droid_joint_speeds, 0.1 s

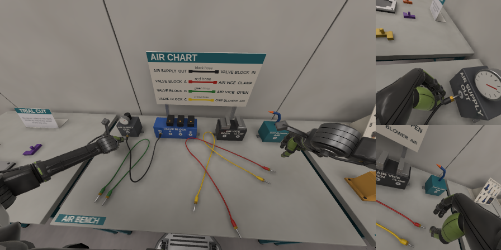R joints 108 83 -113 131 -130 78 -97, 409 -371 202, 1 0 -100, 87 -50 1, 28, tips 15 25 124, 24 68 126, 6 68 125, -10 40 66, -22 39 60. L joints 44 63 -69 96 21 -62 164, 548 417 49, 70 -22 -68, 0 -95 31, 0, tips 15 -43 123, 24 -49 125, 5 -48 124, -10 -40 65, -21 -39 59. Torso joints 457. Base. Camera 104 4 629, 71 4 -70, 5 -100 0

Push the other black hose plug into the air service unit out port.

[0.00, 0.00, 0.00, 0.00, 0.00, 0.00, 0.00, 0.71, 0.000, 0.000, 0.000, 0.000, 0.000, 0.000, 0.000, 0.000, 0.000, 0.000, 0.000, 0.000, 0.000, 0.000, 0.000, 0.07, -0.08, 0.03, -0.13, 0.06, 0.01, -0.11, 1.00, -0.012, 0.077, 0.061, 0.013, -0.039, 0.027, 0.012, -0.043, 0.029, 0.000, 0.000, -0.011, 0.000, 0.000, 0.000, 0.000, 0.000, 0.000, 0.00]
